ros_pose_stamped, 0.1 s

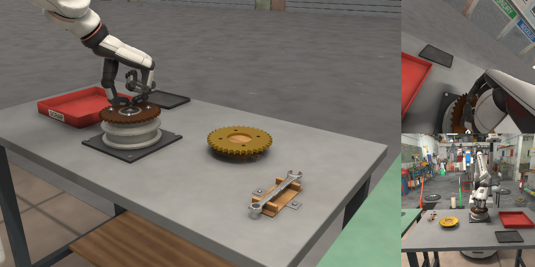R 591 41 81, -1 0 -100, 96 -29 -1, 0, tips 24 51 153, 26 79 156, 9 64 89, -14 60 80, -31 59 72. Base. Camera 18 -751 409, 66 64 -39, 69 -73 -1
pose: {position: {x: 0.5905, y: 0.0408, z: 0.0807}, orientation: {x: -0.802, y: -0.598, z: 0.003, w: 0.001}}
gripper: {position: 0.0000}
thumb: {thumb_x: 0.0242, thumb_y: 0.0509, thumb_z: 0.1534}
index: {index_x: 0.0260, index_y: 0.0795, index_z: 0.1565}
middle: {middle_x: 0.0091, middle_y: 0.0635, middle_z: 0.0892}
ring: {ring_x: -0.0140, ring_y: 0.0601, ring_z: 0.0799}
little: {little_x: -0.0311, little_y: 0.0593, little_z: 0.0723}
base: {forward: 0.0000, left: 0.0000, turn_left: 0.000}

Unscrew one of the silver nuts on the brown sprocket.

pose: {position: {x: 0.5904, y: 0.0410, z: 0.0800}, orientation: {x: -0.752, y: -0.659, z: -0.002, w: 0.004}}
gripper: {position: 0.0002}
thumb: {thumb_x: 0.0255, thumb_y: 0.0547, thumb_z: 0.1523}
index: {index_x: 0.0269, index_y: 0.0741, index_z: 0.1542}
middle: {middle_x: 0.0092, middle_y: 0.0636, middle_z: 0.0891}
ring: {ring_x: -0.0142, ring_y: 0.0604, ring_z: 0.0797}
little: {little_x: -0.0301, little_y: 0.0586, little_z: 0.0729}
base: {forward: -0.0001, left: -0.0001, turn_left: 0.000}
